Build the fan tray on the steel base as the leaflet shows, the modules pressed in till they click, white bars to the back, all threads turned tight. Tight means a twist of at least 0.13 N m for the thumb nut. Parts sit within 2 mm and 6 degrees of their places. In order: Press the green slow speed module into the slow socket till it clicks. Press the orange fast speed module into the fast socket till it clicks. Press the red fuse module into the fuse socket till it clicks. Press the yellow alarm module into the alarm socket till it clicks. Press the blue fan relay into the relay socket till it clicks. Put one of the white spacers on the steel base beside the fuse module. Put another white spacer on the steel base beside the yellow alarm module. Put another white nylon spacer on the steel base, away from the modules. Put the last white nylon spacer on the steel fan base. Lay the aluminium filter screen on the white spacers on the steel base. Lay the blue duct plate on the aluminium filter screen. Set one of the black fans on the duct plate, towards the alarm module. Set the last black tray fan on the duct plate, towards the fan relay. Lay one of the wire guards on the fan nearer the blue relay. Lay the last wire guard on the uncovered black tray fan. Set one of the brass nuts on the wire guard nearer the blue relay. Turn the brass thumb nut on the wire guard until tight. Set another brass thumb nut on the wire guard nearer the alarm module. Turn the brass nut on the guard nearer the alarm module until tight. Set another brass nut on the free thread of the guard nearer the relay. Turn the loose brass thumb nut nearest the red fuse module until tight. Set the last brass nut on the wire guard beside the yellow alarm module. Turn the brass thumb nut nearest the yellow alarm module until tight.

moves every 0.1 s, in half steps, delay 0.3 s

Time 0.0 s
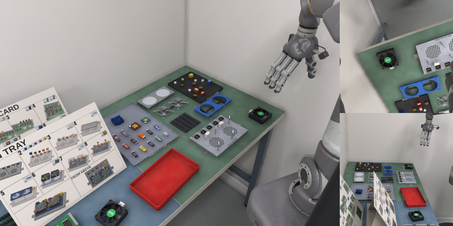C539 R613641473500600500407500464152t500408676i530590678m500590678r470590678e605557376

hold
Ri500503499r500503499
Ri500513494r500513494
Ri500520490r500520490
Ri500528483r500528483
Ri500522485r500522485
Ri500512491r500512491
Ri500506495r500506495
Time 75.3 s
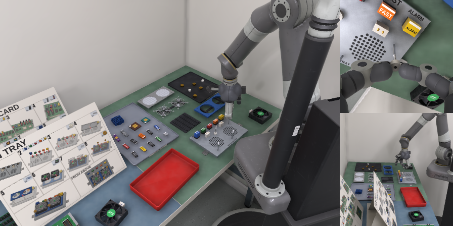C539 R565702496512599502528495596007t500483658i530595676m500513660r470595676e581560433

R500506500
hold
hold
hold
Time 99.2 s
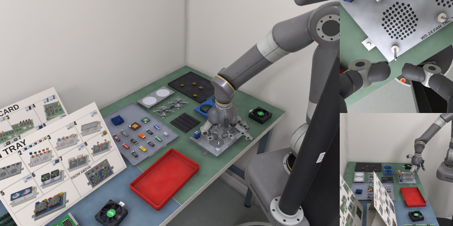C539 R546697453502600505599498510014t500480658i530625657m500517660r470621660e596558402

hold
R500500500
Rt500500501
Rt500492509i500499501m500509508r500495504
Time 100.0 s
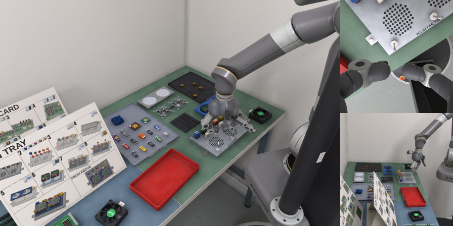C539 R547689453502600506599497510017t500479660i530622660m500519662r470624658e608557407

Rt500473495m500521498
Rm500512497r500496501
Rm500507498
R498498504t500502499i500495500m500498499r500496500
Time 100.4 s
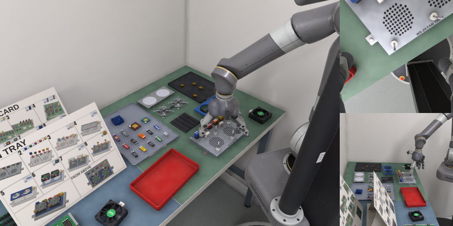C539 R547689453502600506599497510137t500418680i530596676m500579681r470595677e608557407

R487486514500504500500t500511499i500487500m500489499r500488500
R475476526500510500500m500489500r500488500
R459476545498518499500t500510499i500489499m500489499r500489499e419504471
R444482562498524499500t500508500i500489500m500489500r500490500e380512468
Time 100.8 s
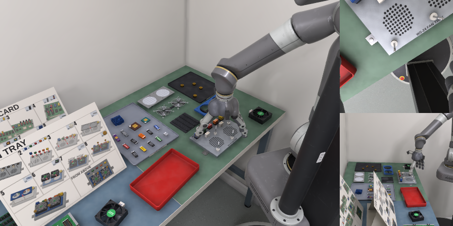C539 R546689454502600506599497510152t500409676i530590678m500589678r470589678e608557407

R439490569498526499500t500507500i500488500m500489500r500489500
R444494564499524502500t500507500i500488500m500489500r500488500
R457496549499518502500t500507500i500495500m500495500r500496500
R471496535499512502500t500507500i500495500m500495500r500496500
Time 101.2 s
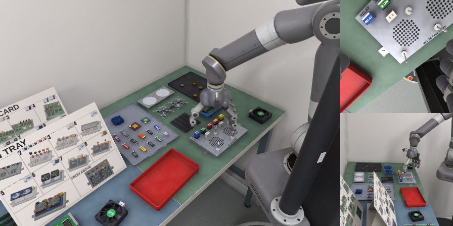C539 R538684463503600505600497497127t500422676i530574678m500573678r470574678e591558402

R485498517t500508500r500497500
Rt500499500r500498500
Rt500502500i500496500m500496500r500495500
R500498500t500504500i500499500m500499500r500499500
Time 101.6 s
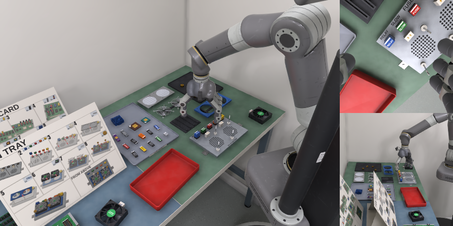C539 R528683474504600503599496484112t500429676i530564678m500564678r470565678e572564402

Rt500504500i500499500m500499500r500499500 B501500500
Rt500501500i500501500m500501500 B510500500
R502500501500502500500t500502500r500501500 B525500500
B538500501
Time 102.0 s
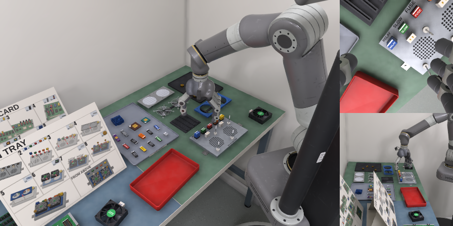C539 R527683475503600503598497482104t500433676i530560678m500560678r470561678e572564402

Ri500501500m500501500 B543500501
B538500501
B525500500
hold
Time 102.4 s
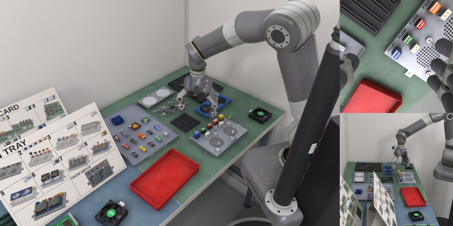C539 R525683485503600503598497482102t500435676i530561678m500560678r470561678e569564412

hold
R485504517500506500500 B500500500
R465514546500512500500
R447524570498518499500
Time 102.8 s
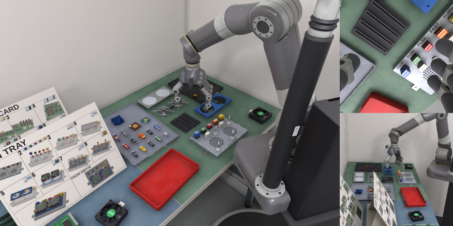C539 R521683496504600502598497482102t500436676i530561678m500561678r470561678e566564423

R439524579499524502500
R432526589499526502500
R426528596499526502500
R424528597501528503500
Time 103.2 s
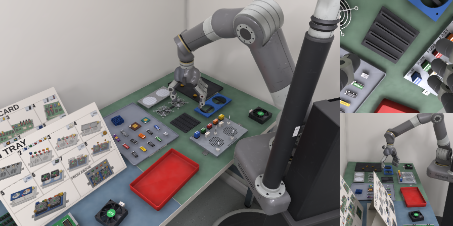C539 R514686505504600502596496473102t500436676i530561678m500561678r470561678e554570427

R426526596500528504500
R431528591500526504500
R435528587503524504500
R439528578503522504500
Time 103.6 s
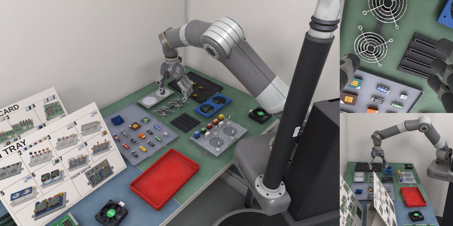C539 R500691523505600500590496456102t500436676i530561678m500561678r470561678e535588442

R445530571500520504500
R455534558500516504500
R470534541503512504500
R483526523
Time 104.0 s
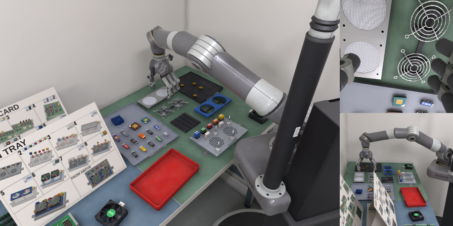C539 R484698545504600499578496438102t500436676i530561678m500561678r470561678e527609460

R493510510501502503500
hold
hold
hold
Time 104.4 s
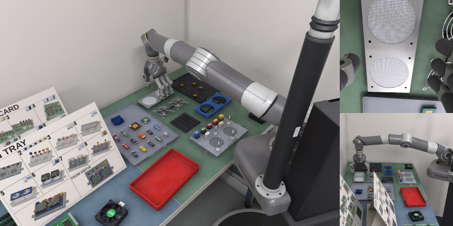C539 R477705554503600498572497431102t500436676i530561678m500561678r470561678e527625472

hold
hold
R499498502
hold
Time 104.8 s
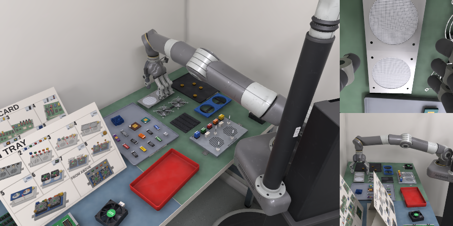C539 R476706554502600498572498431102t500436676i530561678m500561678r470561678e528625473

hold
hold
R499518502
R498538504
R501546503
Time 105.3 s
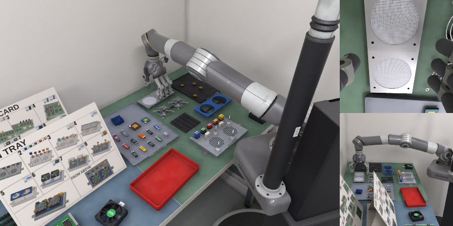C539 R476706555501600498572498431102t500436676i530561678m500561678r470561678e528625473

R502538501t500504500i500496500m500496500r500496500
R500524500t500505500i500495500m500495500r500495500
R500512500i500495500m500495500
Rt500503500i500495500m500495500r500495500
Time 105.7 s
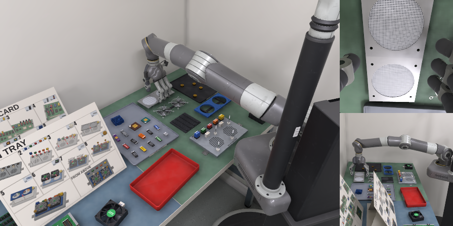C539 R476712555502600498572497431102t500436676i530561678m500561678r470561678e527628474

Ri500495500m500495500r500495500
Rt500503500i500495500m500495500r500495500
Rt500503500i500495500m500495500r500495500
Rt500499500i500495500m500495500r500495500
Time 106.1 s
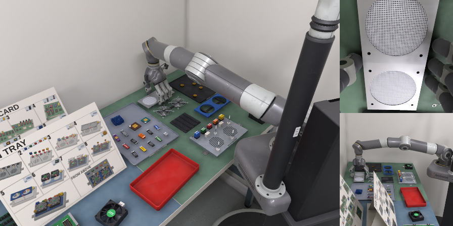C539 R476716555501600498572498431093t500440676i530556678m500556678r470556678e527630474

Ri500500501m500501500r500495500
Rt500504500i500499500m500499500r500499500
Rt500511500i500497500m500497500r500498500
R500492500t500517499i500493499m500493499r500495499
